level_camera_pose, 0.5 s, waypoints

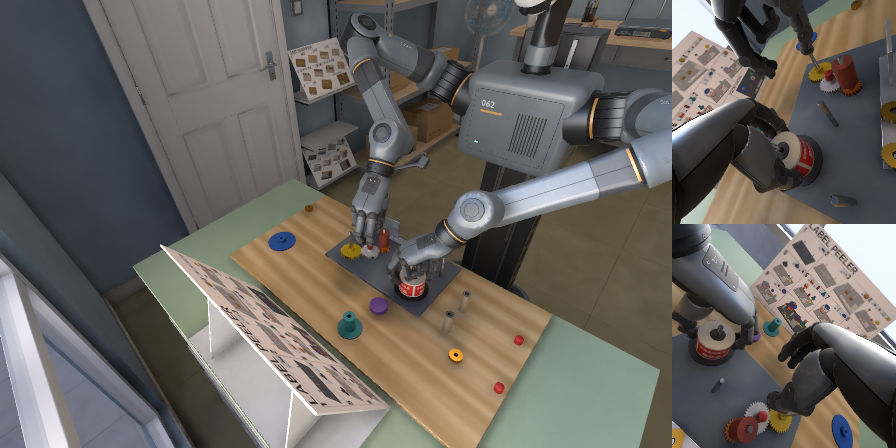R 56 527 601, 0 100 0, -53 0 -85, 46, tips 16 15 123, 26 78 125, 6 78 125, -13 40 66. L 138 591 515, -1 100 -3, 100 1 -4, 51, tips 17 -12 123, 27 -80 124, 6 -80 125, -14 -43 57. Base. Camera 662, -4 64 77, 100 6 0
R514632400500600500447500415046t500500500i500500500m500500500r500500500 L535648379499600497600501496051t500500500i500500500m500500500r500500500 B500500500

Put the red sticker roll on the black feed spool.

L535648379499600497600501495057t500503500i500496500m500497500r500500501
